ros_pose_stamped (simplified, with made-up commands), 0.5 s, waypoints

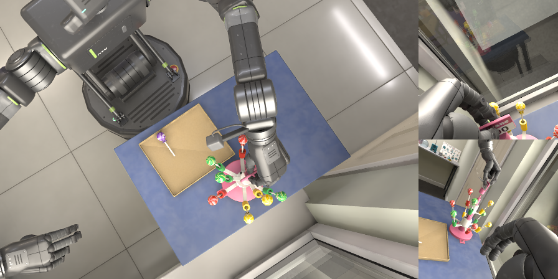R 501 -393 1060, 7 45 -89, 51 75 42, 34, tips 15 22 125, 23 71 126, 6 71 126, -10 40 66, -21 39 59. L 689 18 1095, -2 -22 -98, -99 11 -1, 0, tips 15 -39 124, 24 -53 125, 6 -54 125, -10 -42 56, -22 -42 51. Camera 667 -87 1899, -13 10 -99, 67 74 -1
right_pose: {position: {x: 0.5012, y: -0.3927, z: 1.0604}, orientation: {x: -0.268, y: -0.935, z: -0.231, w: 0.027}}
right_gripper: {position: 0.0342}
right_thumb: {thumb_x: 0.0145, thumb_y: 0.0220, thumb_z: 0.1247}
right_index: {index_x: 0.0234, index_y: 0.0710, index_z: 0.1257}
right_middle: {middle_x: 0.0063, middle_y: 0.0715, middle_z: 0.1257}
right_ring: {ring_x: -0.0097, ring_y: 0.0400, ring_z: 0.0657}
right_little: {little_x: -0.0210, little_y: 0.0387, little_z: 0.0593}
left_pose: {position: {x: 0.6893, y: 0.0182, z: 1.0954}, orientation: {x: 0.661, y: -0.742, z: 0.074, w: 0.079}}
left_gripper: {position: 0.0000}
left_thumb: {thumb_x: 0.0148, thumb_y: -0.0393, thumb_z: 0.1240}
left_index: {index_x: 0.0238, index_y: -0.0535, index_z: 0.1254}
left_middle: {middle_x: 0.0057, middle_y: -0.0542, middle_z: 0.1249}
left_ring: {ring_x: -0.0103, ring_y: -0.0423, ring_z: 0.0559}
left_little: {little_x: -0.0219, little_y: -0.0416, little_z: 0.0506}

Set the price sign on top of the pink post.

right_pose: {position: {x: 0.5011, y: -0.3926, z: 1.0604}, orientation: {x: -0.265, y: -0.936, z: -0.232, w: 0.026}}
right_gripper: {position: 0.0345}
right_thumb: {thumb_x: 0.0146, thumb_y: 0.0218, thumb_z: 0.1248}
right_index: {index_x: 0.0243, index_y: 0.0707, index_z: 0.1257}
right_middle: {middle_x: 0.0063, middle_y: 0.0720, middle_z: 0.1257}
right_ring: {ring_x: -0.0098, ring_y: 0.0402, ring_z: 0.0658}
right_little: {little_x: -0.0216, little_y: 0.0396, little_z: 0.0593}
left_pose: {position: {x: 0.6916, y: 0.0175, z: 1.0895}, orientation: {x: 0.675, y: -0.729, z: 0.091, w: 0.069}}
left_thumb: {thumb_x: 0.0169, thumb_y: -0.0536, thumb_z: 0.1183}
left_index: {index_x: 0.0222, index_y: -0.0464, index_z: 0.1228}
left_middle: {middle_x: 0.0055, middle_y: -0.0479, middle_z: 0.1217}
left_ring: {ring_x: -0.0100, ring_y: -0.0417, ring_z: 0.0562}
left_little: {little_x: -0.0212, little_y: -0.0408, little_z: 0.0510}
